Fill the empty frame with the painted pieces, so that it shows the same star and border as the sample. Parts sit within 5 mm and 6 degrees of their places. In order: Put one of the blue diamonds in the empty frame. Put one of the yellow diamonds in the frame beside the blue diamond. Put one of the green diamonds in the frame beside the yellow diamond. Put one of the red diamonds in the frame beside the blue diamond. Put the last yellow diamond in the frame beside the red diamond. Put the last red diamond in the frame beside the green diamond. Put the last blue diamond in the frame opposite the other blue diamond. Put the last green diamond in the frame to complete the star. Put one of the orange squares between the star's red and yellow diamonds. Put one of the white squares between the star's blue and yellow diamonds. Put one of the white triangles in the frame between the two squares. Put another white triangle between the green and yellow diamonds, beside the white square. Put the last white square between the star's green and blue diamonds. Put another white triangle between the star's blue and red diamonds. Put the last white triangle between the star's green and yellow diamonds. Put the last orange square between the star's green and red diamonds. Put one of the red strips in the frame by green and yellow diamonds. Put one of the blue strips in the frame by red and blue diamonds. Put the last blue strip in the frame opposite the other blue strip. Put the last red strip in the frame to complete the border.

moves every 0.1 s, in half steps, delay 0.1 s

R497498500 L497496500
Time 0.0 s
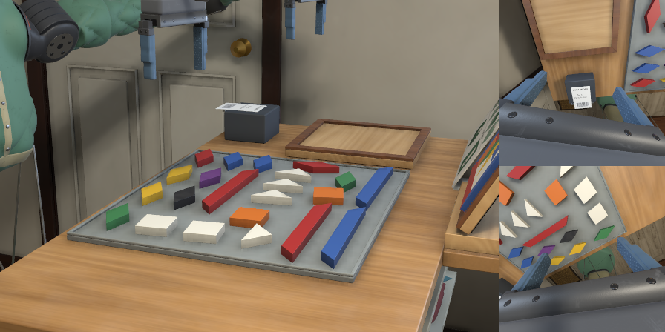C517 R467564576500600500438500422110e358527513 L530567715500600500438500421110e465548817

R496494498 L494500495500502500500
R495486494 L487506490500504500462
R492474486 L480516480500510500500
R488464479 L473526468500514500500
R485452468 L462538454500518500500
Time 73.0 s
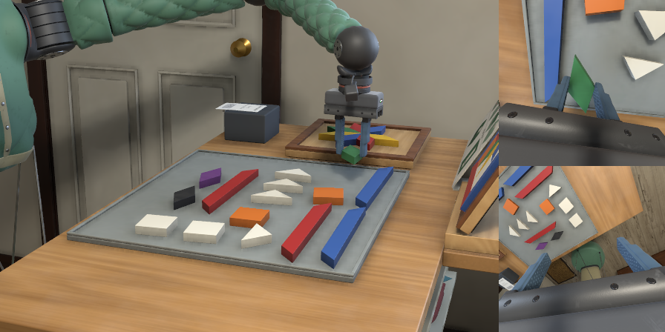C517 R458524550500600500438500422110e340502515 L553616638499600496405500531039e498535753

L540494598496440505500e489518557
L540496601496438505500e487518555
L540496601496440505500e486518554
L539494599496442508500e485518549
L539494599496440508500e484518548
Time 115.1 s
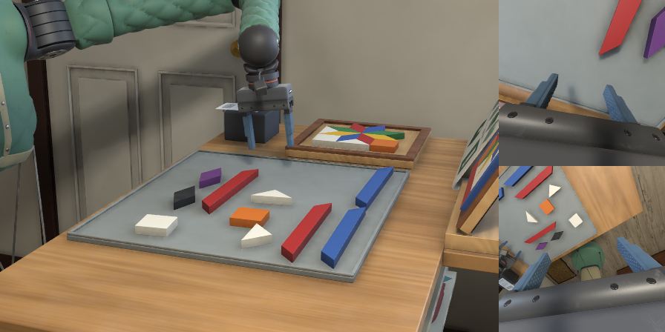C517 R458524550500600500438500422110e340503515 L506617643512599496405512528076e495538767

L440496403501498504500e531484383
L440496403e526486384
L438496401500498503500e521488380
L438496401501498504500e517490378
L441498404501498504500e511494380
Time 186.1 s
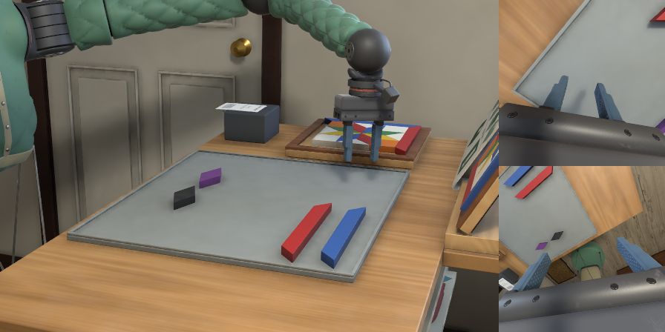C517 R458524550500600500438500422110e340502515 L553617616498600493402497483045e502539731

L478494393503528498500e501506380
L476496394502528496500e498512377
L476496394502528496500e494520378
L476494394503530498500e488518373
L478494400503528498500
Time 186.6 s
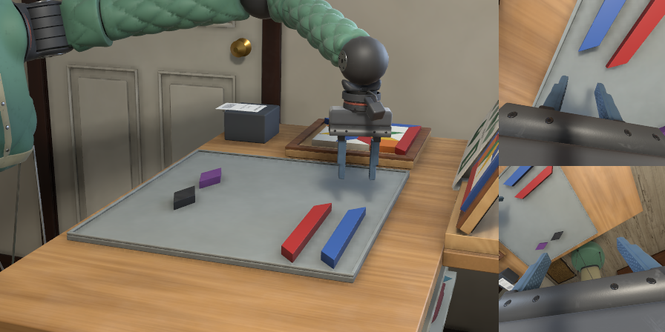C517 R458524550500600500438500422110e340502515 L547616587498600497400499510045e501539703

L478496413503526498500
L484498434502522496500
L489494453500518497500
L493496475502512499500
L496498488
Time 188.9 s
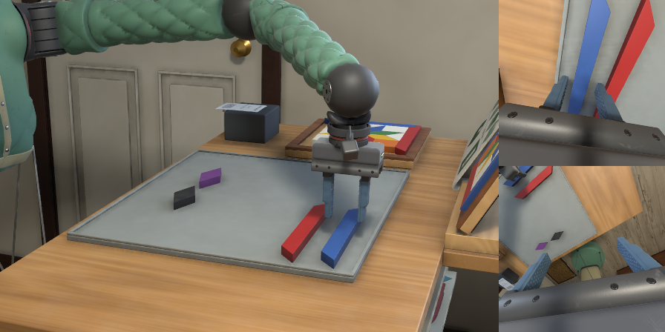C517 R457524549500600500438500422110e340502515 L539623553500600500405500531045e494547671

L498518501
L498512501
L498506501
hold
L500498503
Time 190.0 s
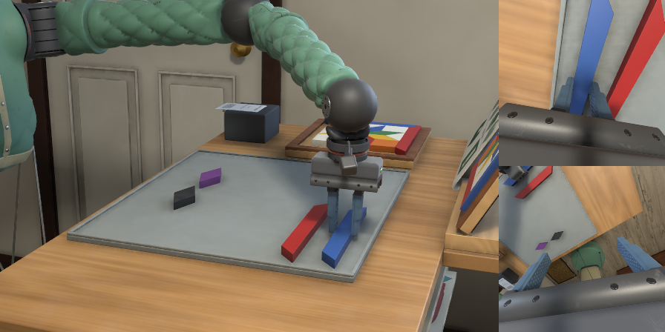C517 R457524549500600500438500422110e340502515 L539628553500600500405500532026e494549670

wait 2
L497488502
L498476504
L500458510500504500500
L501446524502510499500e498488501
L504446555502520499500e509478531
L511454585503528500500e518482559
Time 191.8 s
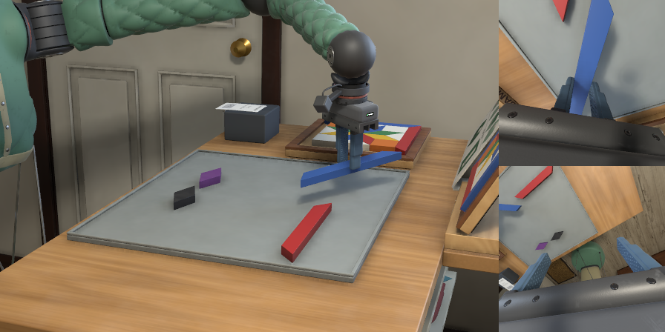C517 R458524550500600500438500422110e340502515 L547615613503600508450494587026e502538730

L512496607507536502500e497514568
L512494607507536502500e494512568
L511496605507536502500e491514567
L512496610508538504500e488514570
L513496611506538505500e486512569
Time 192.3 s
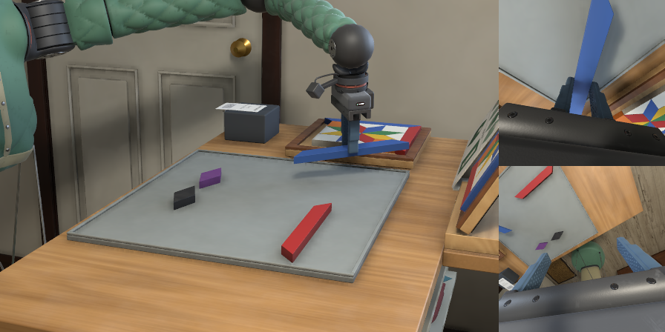C517 R458524550500600500438500422110e340502515 L551615642505599513483488598026e499540754

L513496609506536505500e485514565
L512496604507536502500e482514565
L510500598507536502500e481514560
L509504584506534505500e486516544
L507508568506530505500e491512527
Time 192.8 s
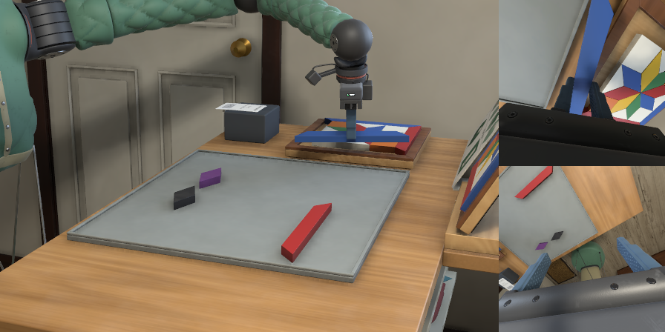C517 R458524550500600500438500422110e340502515 L555615670506598517518483597026e493543774

L505510542505522504500e495510514
L500510520503514500500
L498506507
hold
L496496501500500500500
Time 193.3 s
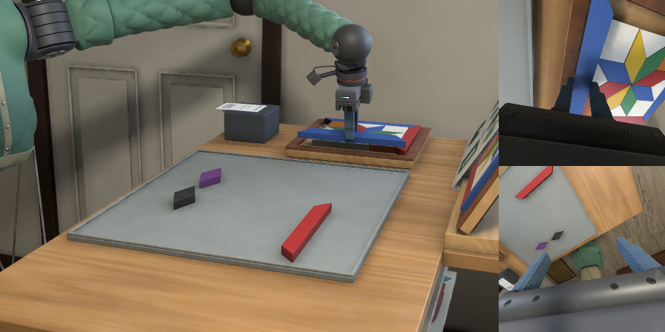C517 R458524550500600500438500422110e340502514 L556619679506598519532480593026e491545778

hold
hold
hold
L499496498
L498496497
hold
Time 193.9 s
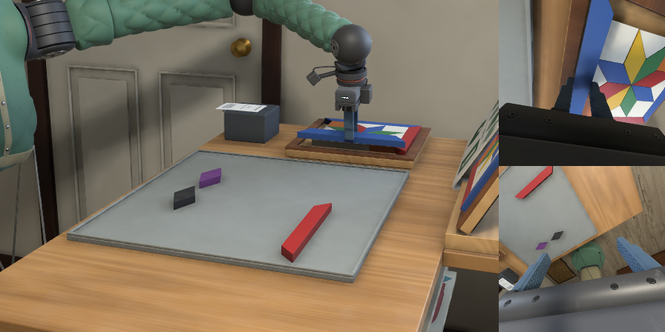C517 R458524550500600500438500422110e340502515 L556619678506598518532480593026e491545778

hold
hold
L496504501
L494512499
L496512501
L498508501
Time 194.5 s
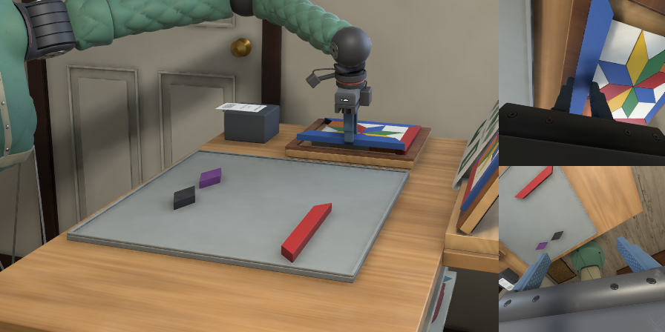C517 R458524550500600500438500422110e340502515 L555621678506598519532480593026e491545778

L500504503
L500502503
L498500501
L498500501
L497502500
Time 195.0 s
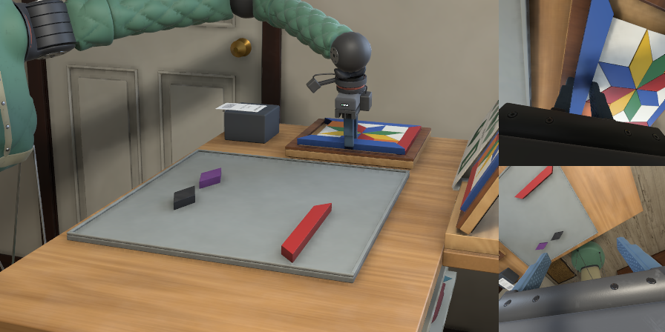C517 R458524550500600500438500422110e340502515 L556623679506598519532480593026e491546778

L497504500
L497502500
L496502498
hold
hold
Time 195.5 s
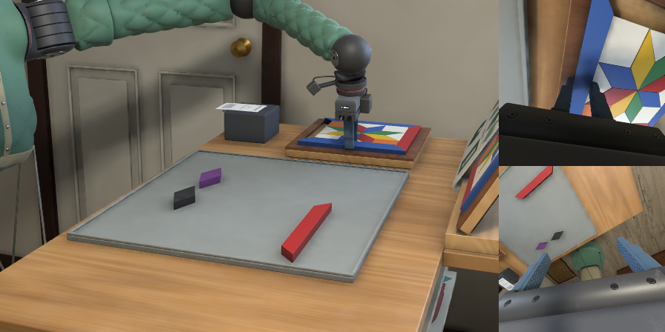C517 R458524550500600500438500422110e340502515 L556624679506598519532480593026e492546778

L496498498500500500510
L496498498500500500508
hold
hold
hold
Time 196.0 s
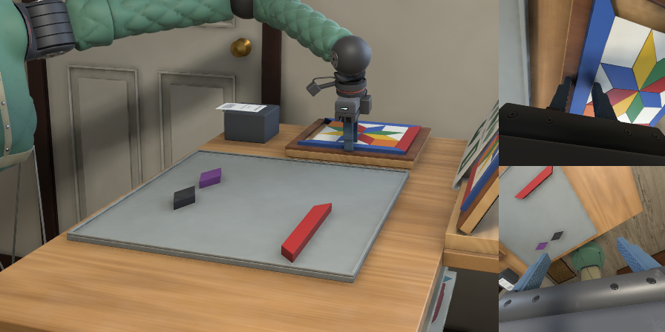C517 R458524550500600500438500422110e340502514 L556624679506598519532480593034e492547778

hold
hold
L497486500
L496476495
L491468479499494498500
L486466455496488498500e515482458
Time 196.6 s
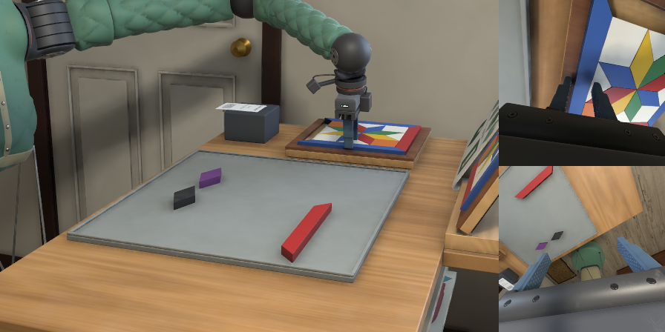C517 R458524550500600500438500422110e340502514 L556622678506598519532480593034e492546777

L479472428496478498500
L473480407495468496511
L472492398494462495500e530490411
L471494394492458493500e527490408
L469494392492454493500e527492401
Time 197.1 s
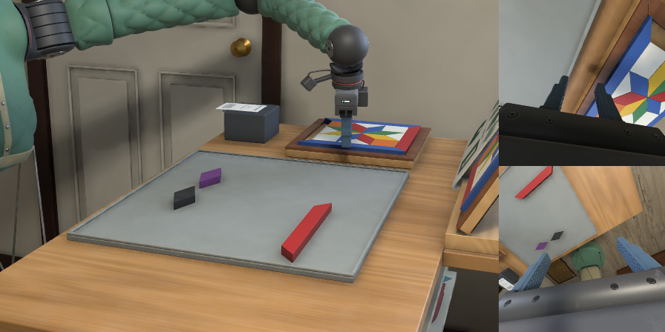C517 R458524550500600500438500422110e340502515 L550617656505599515505484599045e497541760

L468494393492454496500e524496400
L469494395492456496500e519496404
L469496395492456496500e516500404
L469494392492454496500e514502398
L471494394492454496500e512504397
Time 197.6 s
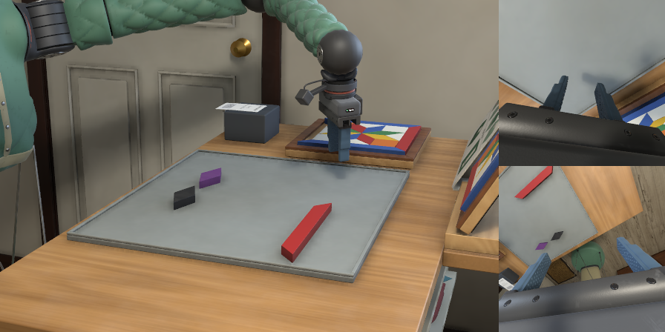C517 R458524550500600500438500422110e340502515 L542617627503599510463492593045e502538738

L468496393493456498500e508504395
L468496390493454498500e505510392
L469494395493456498500e500508396
L469494395492456499500e498510396
L470494396493456501500e493512396
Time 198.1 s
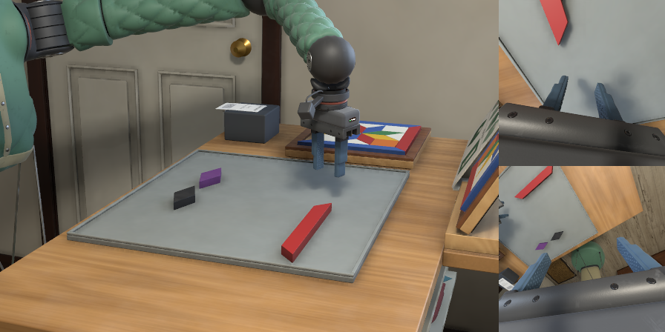C517 R458524550500600500438500422110e340502515 L535616597502600505428498569045e502537713

L471496401494456499500e490514396
L475496416494458499500e488510413
L479496433494462499500
L486494455496474501500
L491496472497484500500
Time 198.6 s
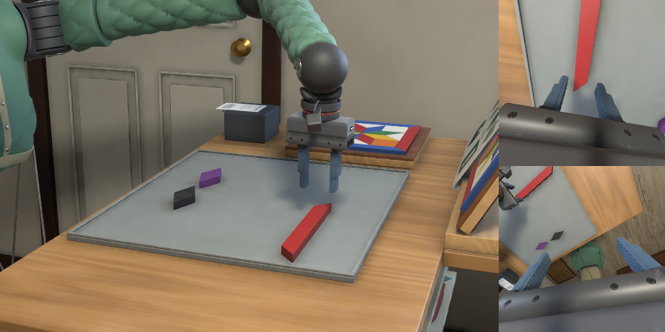C517 R457524550500600500438500422110e340502515 L529616574500600501407500537045e500538696

L496496488497492500500
hold
hold
hold
hold
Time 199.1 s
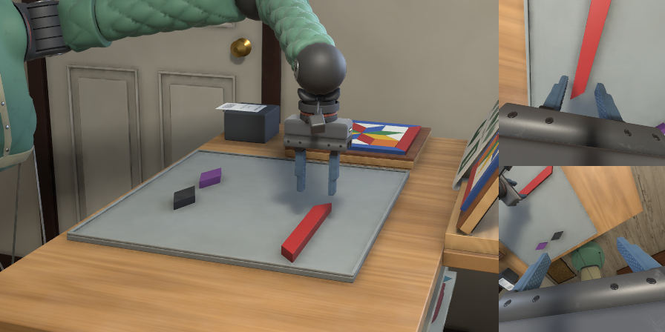C517 R457524550500600500438500422110e340502515 L528616572500600500405500533045e500538695

hold
L498498504
hold
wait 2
L494502489
L488510474
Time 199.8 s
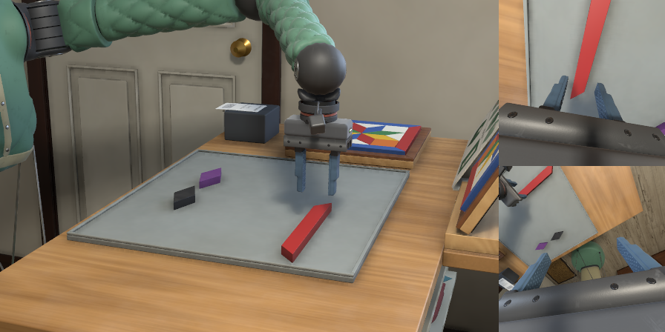C517 R457524550500600500438500422110e340502515 L528617571500600499405500533045e500538694

L480516452
L475518438e482524415
L478518446
L483518465
L492522486
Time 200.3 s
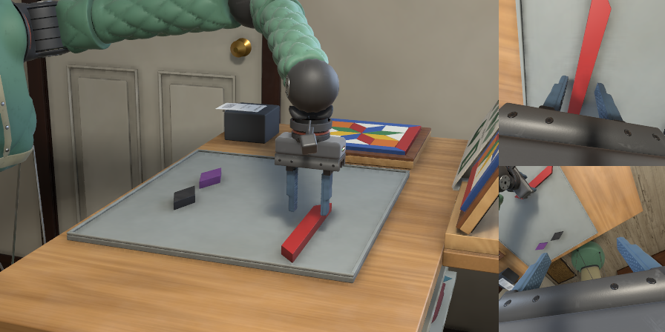C517 R457524549500600500438500422110e340502515 L524622559500600500405500533045e497542681

L498524497
L498522501
L500514503
hold
L498500501
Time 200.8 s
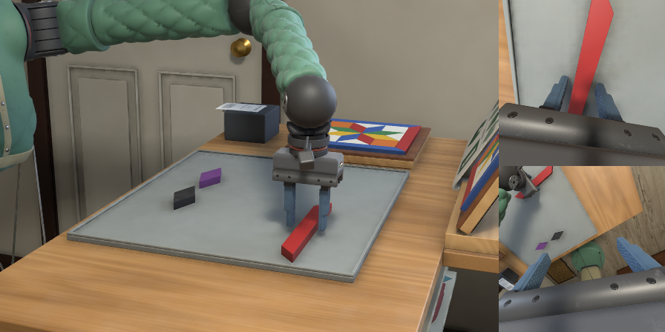C517 R457524549500600500438500422110e340502515 L523628558500600500405500533045e497545680

L498498501500500500473
hold
hold
hold
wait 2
L498486501500500500490
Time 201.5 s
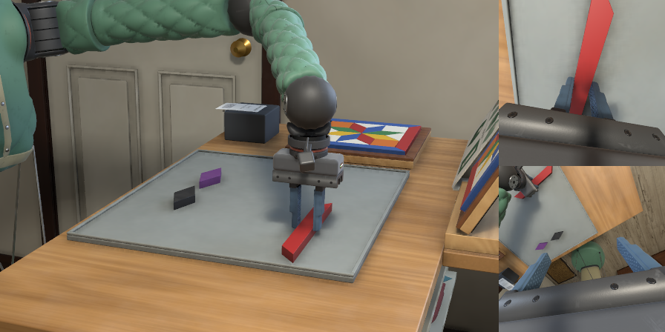C517 R457524549500600500438500422110e340502515 L523628558500600500405500533026e497545680

L497474502500498500500
L499454506500492500500e493484488
L500436513499484498500
L501424534500470497500
L503424563500458497500
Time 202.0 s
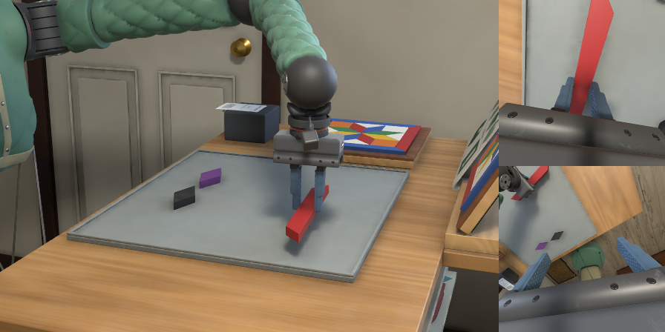C517 R457524549500600500438500422110e340502515 L524616561501600500402501520026e497537685

L507442588498450497500e512470571
L510464604496444498500e513476586
L510484614496440498500e513486591
L510494614499442498500e510494591
L511498615498442497500e507498594
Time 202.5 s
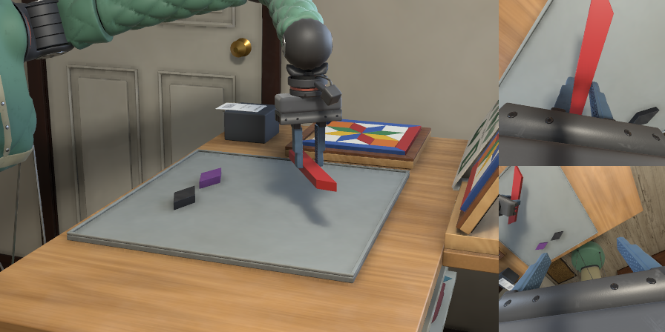C517 R457524550500600500438500422110e340502515 L526607588504600498405504469026e500528712

L509496612496442498500e502500594
L507496611496442498500e499500590
L510494614496440498500e495502592
L507496614496442498500e492508595
L507498614496442498500e490514594
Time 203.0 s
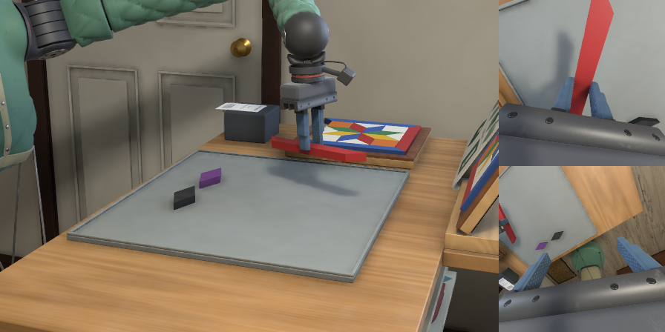C517 R458524550500600500438500422110e340502515 L529607619508600497435503424026e498527743

L510496614493440498500e485516595
L509496612493440498500e481518593
L507496614493440498500e477522594
L506496609493444498500e475526588
L509496612492442499500e470530592
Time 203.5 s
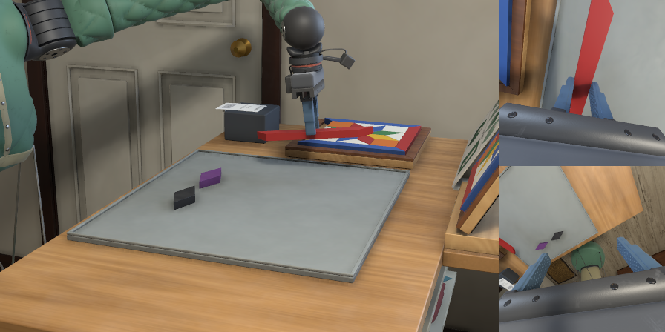C517 R458524550500600500438500422110e340502515 L531607646512599496479498402026e493530767

L509496612492442499500e466534590
L510496614492442499500e464554591
L509496612492442499500e462566588
L508496615492440499500e455558586
L509496612490442500500
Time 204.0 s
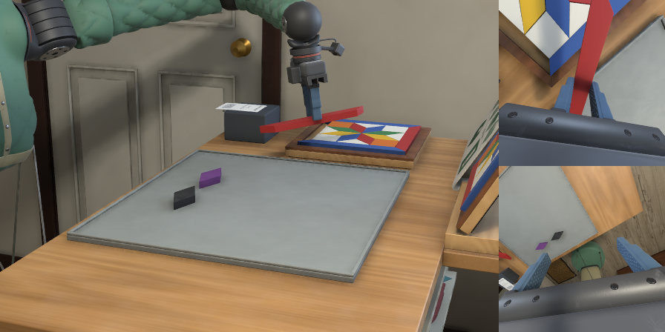C517 R458524550500600500438500422110e340503515 L535607680516599495538489408026e478546801

L509496609490444500500
L507500611490444500500
L507508606489444499500
L508520598489444499500
L505534575490448500500
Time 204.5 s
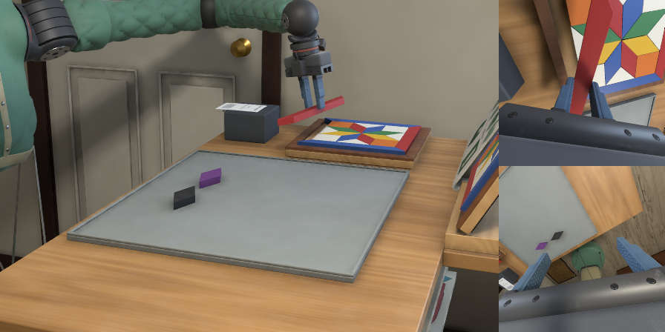C517 R457524550500600500438500422110e340503515 L537610709519598493579480442026e461562821

L502540549492454499500
L500534523494466499500
L498524507494478499500
L498510501497488500500
hold
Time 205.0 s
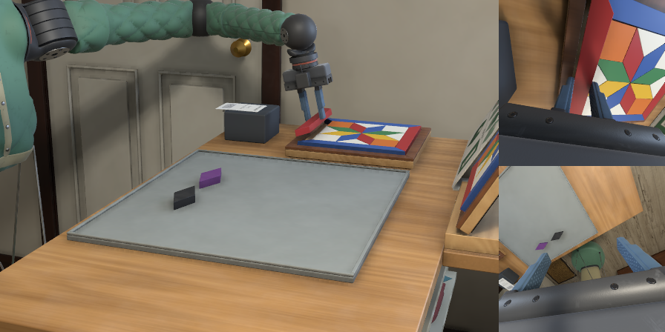C517 R458524550500600500438500422110e340503514 L538619716521598493592478467026e457566825

hold
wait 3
L496496498
L495494496
hold
hold
